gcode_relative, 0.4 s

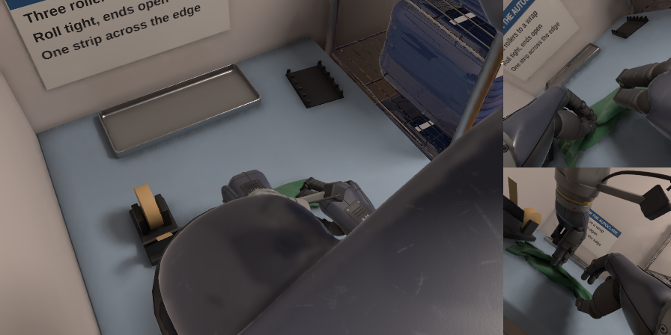R 358 -29 893, 66 16 -74, 72 17 68, 32, tips 15 23 125, 24 70 125, 6 70 125, -10 40 66, -22 39 60. L 404 58 888, 16 -2 -99, -98 9 -16, 0, tips 15 -38 126, 25 -50 126, 6 -51 127, -10 -40 66, -21 -39 60. Base. Camera -54 265 1643, 57 -25 -78, -44 -90 -3

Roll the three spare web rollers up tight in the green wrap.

T1 G91 G1 X0.5 Y0.1 Z-0.3 A0.0 B0.0 C0.0 S32.3
T2 G91 G1 X2.0 Y0.0 Z21.2 A1.4 B12.5 C-0.3 S0.0
T2 M100 (thumb) 1.3 -15.1 -5.9
T2 M100 (index) -2.5 6.9 -2.8
T2 M100 (middle) -0.9 7.0 -4.1
T2 M100 (ring) 0.8 0.0 -2.6
T2 M100 (little) 0.4 0.1 -2.7
